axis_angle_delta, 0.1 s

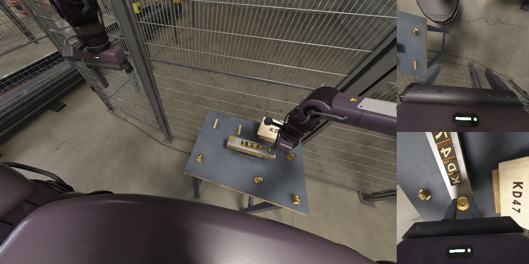R 460 -266 85, 0 0 -100, 95 -32 0, 27. L 461 355 336, 0 0 -100, 0 100 0, 110. Base. Camera 127 14 622, 56 11 -82, 19 -98 0

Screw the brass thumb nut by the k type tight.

right position: -0.1 0.0 0.0; rotation: 0.00 0.00 -1.00 29.2; gripper: 0.0
left position: 0.0 0.0 0.0; rotation: 0.72 -0.66 0.21 0.1
base: 0.0 0.0 0.0
